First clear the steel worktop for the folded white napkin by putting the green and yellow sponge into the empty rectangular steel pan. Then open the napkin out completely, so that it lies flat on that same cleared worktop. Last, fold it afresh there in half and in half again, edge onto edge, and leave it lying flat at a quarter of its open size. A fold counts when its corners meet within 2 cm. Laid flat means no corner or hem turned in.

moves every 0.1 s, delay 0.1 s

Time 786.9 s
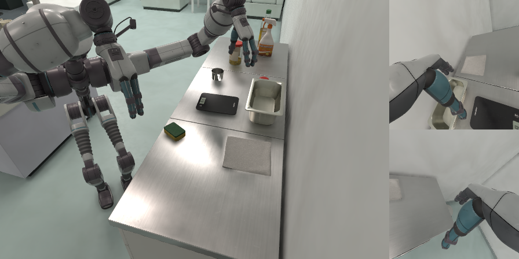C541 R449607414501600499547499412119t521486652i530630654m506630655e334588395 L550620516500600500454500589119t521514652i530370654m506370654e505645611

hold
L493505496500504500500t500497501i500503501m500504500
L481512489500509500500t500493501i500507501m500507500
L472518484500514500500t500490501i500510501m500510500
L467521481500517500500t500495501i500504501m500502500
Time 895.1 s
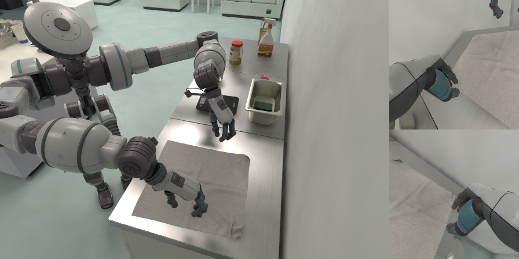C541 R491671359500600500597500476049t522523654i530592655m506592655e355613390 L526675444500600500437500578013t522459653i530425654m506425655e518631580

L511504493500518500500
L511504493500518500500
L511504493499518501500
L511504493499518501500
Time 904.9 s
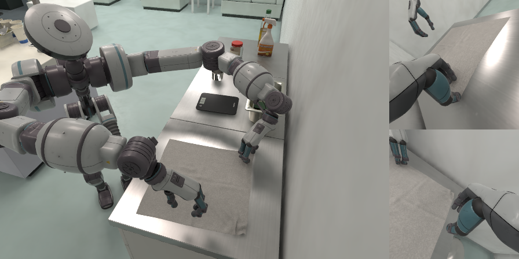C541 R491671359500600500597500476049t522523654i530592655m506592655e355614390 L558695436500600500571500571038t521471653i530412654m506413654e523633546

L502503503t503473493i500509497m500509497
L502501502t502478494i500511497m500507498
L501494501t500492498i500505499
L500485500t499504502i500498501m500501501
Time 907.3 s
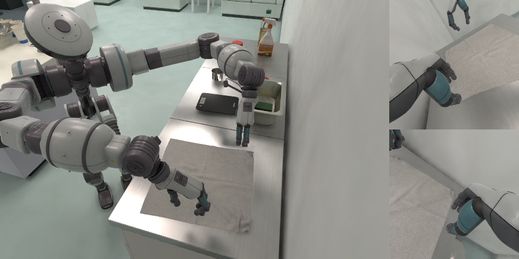C541 R493672360500600500597500476049t522523654i530592655m506592655e357615390 L546675443500600500507500600048t521476653i530408655m506408655e519632576

R503501502 L487495510500482501500
R503501502 L487496509500482501500
R503501503 L487496508500481500500
R503501502 L487497507500481500500
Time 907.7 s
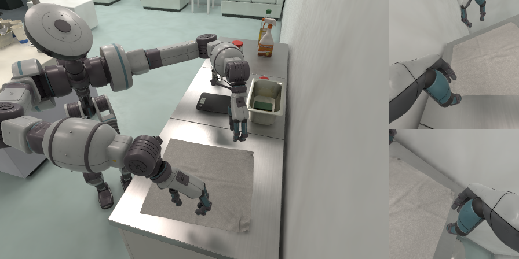C541 R495672361500600500597500476049t522523654i530592655m506592655e358615391 L541673448500600500479500598048t521476653i530408655m506408655e517636584

R502501502 L488497506500482500500
R502501502 L489499505500482500500
R503501503 L489499504500481500500
R503501503 L488500504501481500500
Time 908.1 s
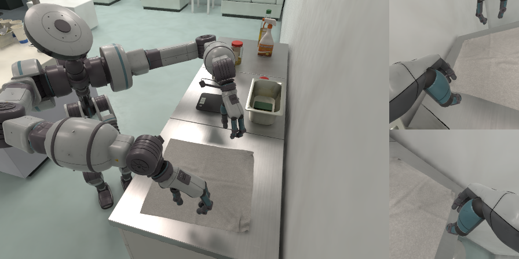C541 R496673362500600500597500476049t522523654i530592655m506592655e359615391 L536672450500600499452501588048t521476653i530408655m506408655e516638587

R503501502 L488500504501482500500
R502501501 L488501503500482500500e502498495
R502501502 L487501503500482500500e502496491
R502501502 L487502503501482501500e503494489
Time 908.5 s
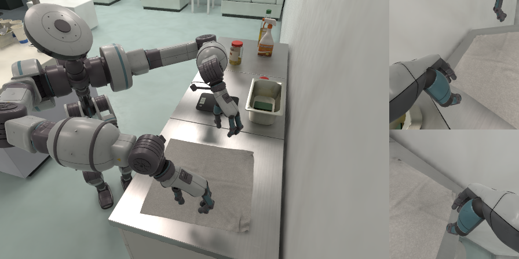C541 R497673363500600500597500476049t522523654i530592655m506592655e360615391 L531672452500600499430501571048t521476653i530408655m506408655e516637586

R502501502 L487501502501481500500e503489489
R502500501 L487502502501481500500e503487487
R502501501 L487501502500482500500e503489486
L488502503500482500500
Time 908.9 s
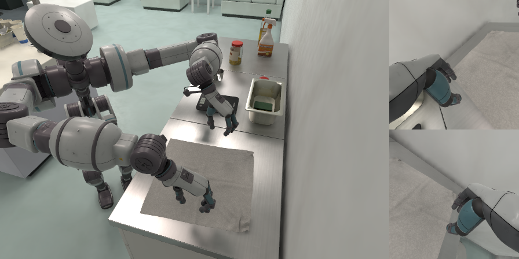C541 R498674364500600500597500476049t522523654i530592655m506592655e360616392 L525673453500600499413500549048t521476653i530408655m506408655e517634582

R502500501 L488502503501481500500
R501501502 L488501502501483500500
R501501501 L492501501501490500500
hold
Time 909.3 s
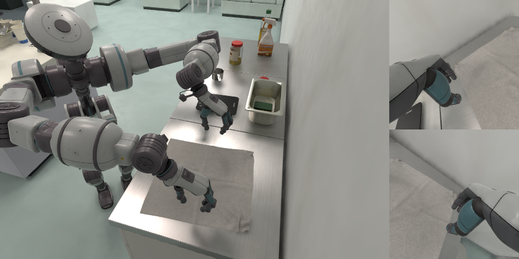C541 R498674364500600500597500476049t522523654i530592655m506592655e361616392 L520674454500600499403501525048t521476653i530408655m506408655e519629576

hold
hold
hold
R500514500500499500500e502504499 L497515494500499500500
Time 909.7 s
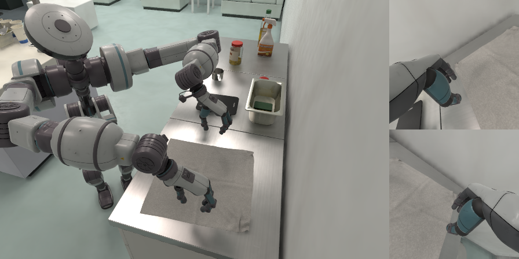C541 R498674364500600500597500476049t522523654i530592655m506592655e361616392 L520674454500600500403500524048t521476653i530408655m506408655e519628574

R500529500e502511497 L494530489500498500500
R501536499500499500500e502516496 L493536487
R501534498500499500500 L494533487500499500500
R500524499500499500500 L496525492
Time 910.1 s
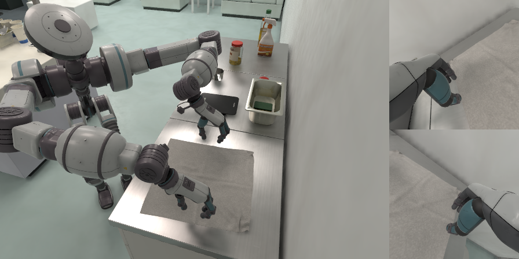C541 R499685364500600500597500477049t522523654i530592655m506592655e362620391 L518686450500600500402500522048t521476653i530408655m506408655e520627570

R499515500 L497516497
R500510501 L499512500
R500510501 L500511500
R500511500e500502500 L500511499
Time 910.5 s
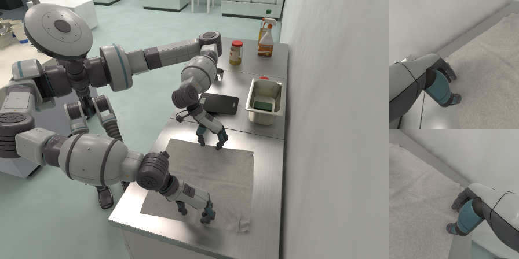C541 R499692364500600500598500478049t522523654i530592655m506592655e362625390 L516693449500600500402500522048t521476653i530408655m506408655e520627566

R500510499e501502500 L500510499
Re501503500 L500506500
Lt501501500
R501508499
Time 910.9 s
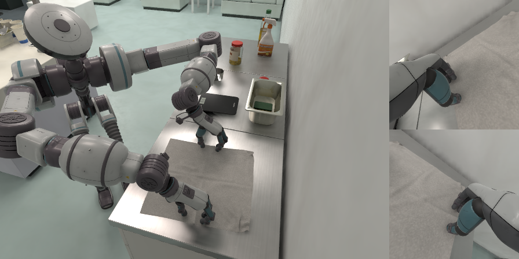C541 R498693364500600500598500478048t521524653i530592655m506592655e362625390 L516695448501600499402501522047t521475653i530408655m506408654e520628566

Lt501501501m500499500
Rt500502500i500497500m500498500 Lt500499501i500502500m500501500
Rt500505500i500494500m500495500 Lt500496500i500505500m500504500
Lt500496500
Rt500506500i500494500m500495500 Lt500495500i500505500m500504500
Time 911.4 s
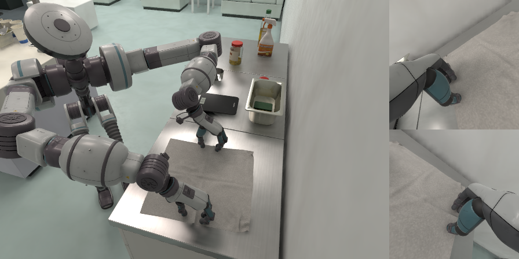C541 R498693364500600500598500478044t521525654i530589655m506589654e362625390 L516695448500600499402500522044t521475653i530410655m506411654e520628566

Rt500506500i500494500m500495500 Li500505500m500504500
Rt500506500i500494500m500495500 Lt500495500i500505500m500504500
Rt500506500i500494500m500495500 Lt500494500i500505500m500504500
Rt500507500i500493500m500495500 Li500505500m500504501
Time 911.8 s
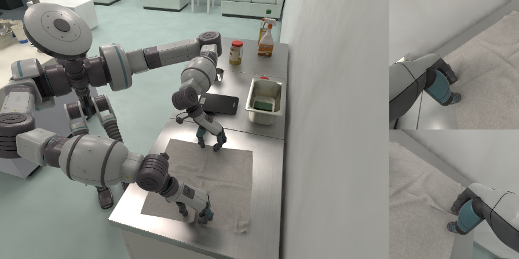C541 R498693364500600500598500478034t521528654i529583655m506583654e362625390 L516695448500600499402500522037t521473654i530415655m506415654e520628566

Rt500507500i500494500m500495500 Lt500493500i500506500m500504501
Rt500508499i500493499m500495500 Lt500493500i500506500m500505500
Rt500509499i500493499m500495500 Lt500492500i500506500m500506500
Ri500494500m500495500 Lt500492499i500506500m500505500
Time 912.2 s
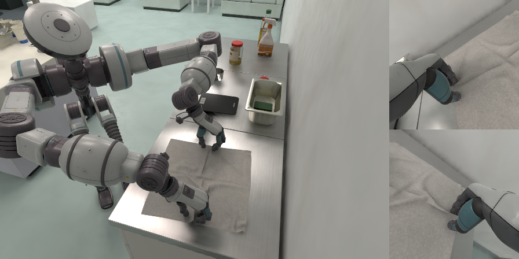C541 R498693364500600500598500478023t521532654i529575655m506577655e362625390 L516695448500600499402500522027t521470654i530422655m506421655e520628566

Rt501507499i500496500m500495500 Lt500491499i500506500m500505500
Rt501507499i500495500m500495500 Lt500491499i500506500m500505500
Ri500495500m500495500 Li500506500m500505500
Rt500505500i500495500m500495500 Lt501492500i500506500m500505500
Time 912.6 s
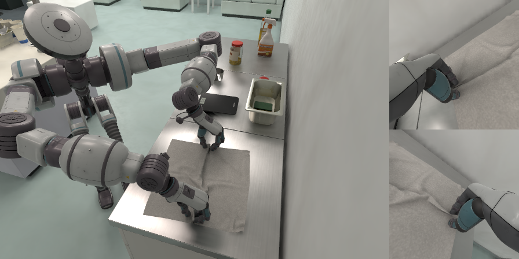C541 R498694364500600500598500478010t521539653i529568655m506570654e362625390 L516695448500600499402500522015t521464654i530429655m506428655e520628566

Rt500505500i500495500m500495500 Lt501492500i500507500m500505500
Rt500505500i500494499m500495500 Lt501492499i500507499m500505500
Rt500505500m500495500 Lt500491499i500506499m500505500
Rt500506500m500495500 Lt500491499i500504499m500506500
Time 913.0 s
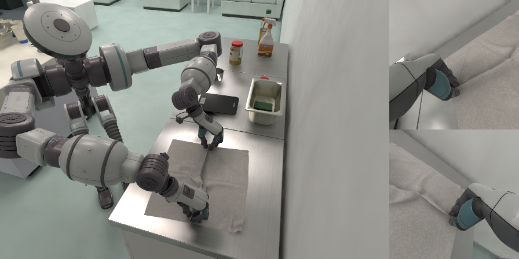C541 R498693364500600500598500478000t521542653i529562654m506564655e362625390 L516695448500600499402500522003t521459654i530437655m506434655e520628566

Rt500507500
Rt500508499 Lt500491499m500504500
Rt500505499i500499500 Lt500491499
Rt501518494i500490496m500495497 Lt500490498
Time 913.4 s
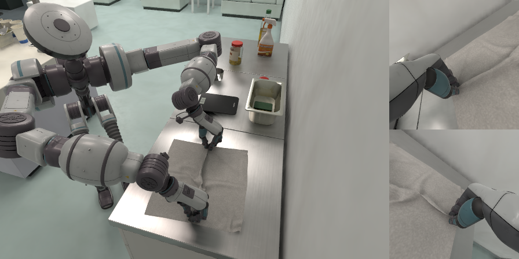C541 R498693364500600500598500478000t521544655i530563655m506560655e362625390 L516695448500600499402500522000t521455655i530437655m506439655e520628566

Rt503531488i499481492m501491495 Lt501487497i500507498m500502499
Rt505540482i498475488m501489493 Lt503474491i499516494m501506496
Lt505462483i498524489m501511493
Lt505459481i497526488m501512493
hold
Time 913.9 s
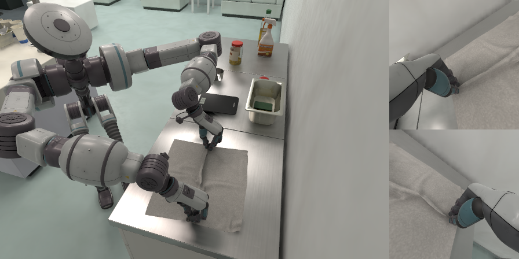C541 R498693364500600500598500478000t522546654i531562655m506559653e362625390 L516695448500600499402500522000t521453655i531438655m506440654e520628566

hold
hold
hold
Lm502511494
hold
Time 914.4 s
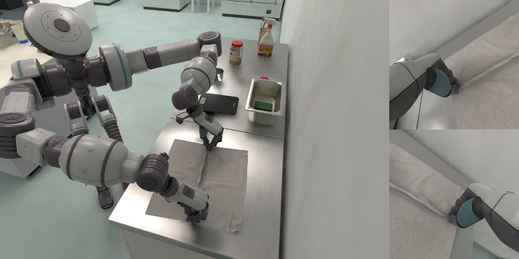C541 R498693364500600500598500478000t522546654i531562655m506558653e362625390 L516695448500600499402500522000t519452654i531440654m505441654e520628566

hold
Lm503510494
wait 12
R502502499 L502501501
R502495499 L502495501
R501488499 L502488500
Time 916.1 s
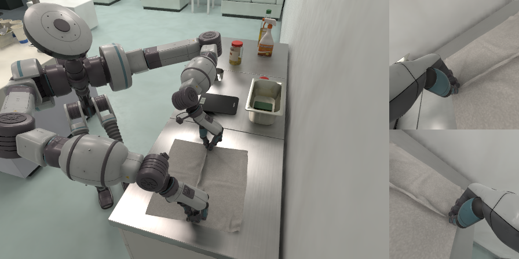C541 R498693364500600500598500478000t522546654i531562655m506558653e362625390 L516695448500600499402500522000t519452654i531440654m504441654e520628566

R499482499e498490501 L500483500
R499481500e499491501 L498482500
R500484500e499493502 L499484500
R501492500e501495501 L501491500
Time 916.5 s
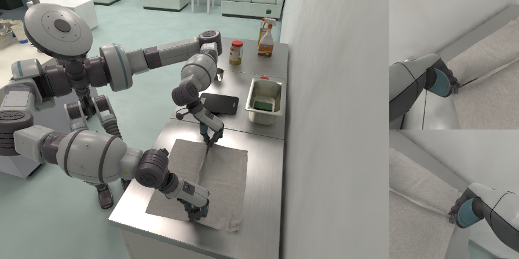C541 R498687364500600500598500478000t522546654i531562655m506558653e362622391 L516688448500600499402500522000t519452654i531440654m504441654e520626567

R501499500e500498501
hold
R499501500
hold
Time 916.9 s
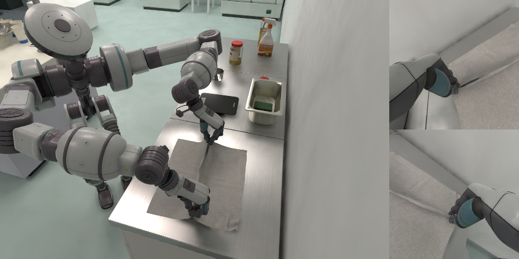C541 R499685364500600500598500478000t522546654i531562655m506558653e362621391 L517686449500600500402500522000t519452654i531440654m504441654e520625567

hold
R500501500
R499499500 L499499500
R494491502 L494491502
R488482504 L489482504
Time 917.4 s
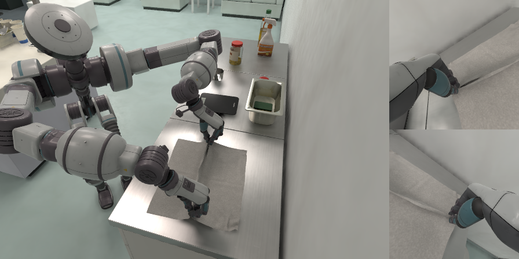C541 R498684364500600500598500478000t522546654i531562655m506558653e362621391 L516686449500600500402500522000t519452654i531440654m504441654e520625567

R482473506 L483472506
R480467508e478477498 L479467508e498493500
R479465508e477475499 L478465508
R479466508e477478499 L479467508
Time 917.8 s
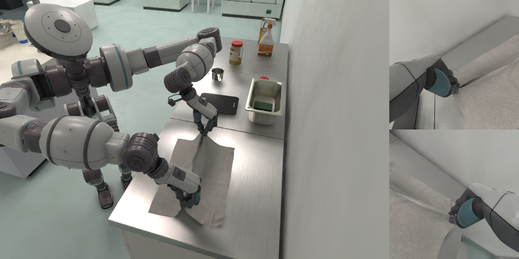C541 R491672367501600499598499478000t522546654i531562655m506558653e354613390 L509673451501600499402501522000t519452654i531440654m504441654e519623568

R478467508e477480499 L478467508
R478469508e478481500 L478468508
R480471508e479482501 L479471508
R481474508e481484501 L481475508
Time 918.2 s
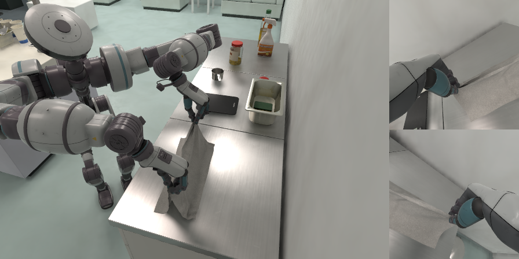C541 R481658370500600499598499478000t522546654i531562655m506558653e343604389 L499659455501600499402501522000t519452654i531440654m504441654e518618568

R482477508e481487501 L482478508
R482478507e482487502 L482478507e495483499
R483480507e483488502 L483480507e493479501
R485483507e486490502 L485483506e492478502
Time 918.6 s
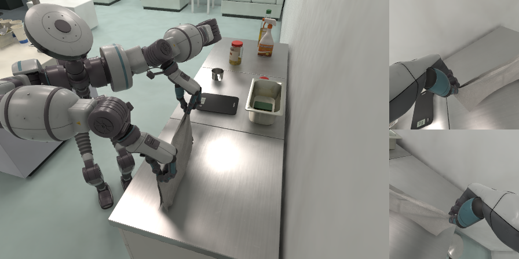C541 R473648374500600499598500478000t522546654i531562655m506558653e335597390 L491650458501600499402501522000t519452654i531440654m504441654e516612567

R492491504e492495501 L492490504
R498498501e498499500 L498497501
Re502500500
hold
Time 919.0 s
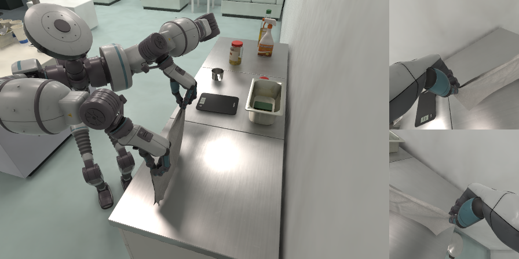C541 R470645375500600500598500478000t522546654i531562655m506558653e331595390 L488646460501600500402501522000t519452654i531440654m504441654e514606568

hold
hold
hold
hold
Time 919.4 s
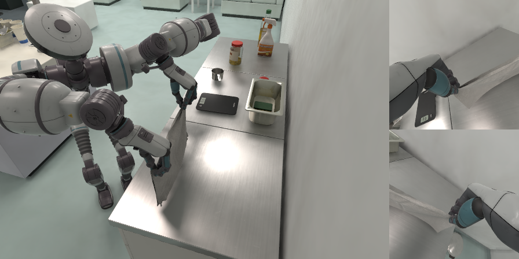C541 R470645375500600500598500478000t522546654i531562655m506558653e331595390 L488646460500600500402500522000t519452654i531440654m504441654e514606568

hold
R500500500
hold
hold
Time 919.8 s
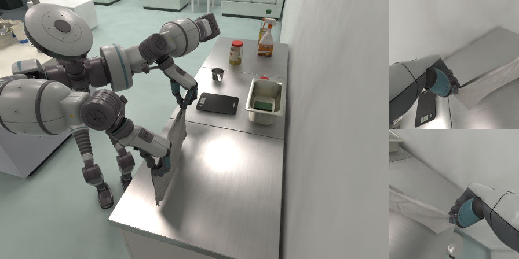C541 R470645375500600500598500478000t522546654i531562655m506558653e331595390 L488646460500600500402500522000t519452654i531440654m504441654e514606568

hold
hold
hold
hold
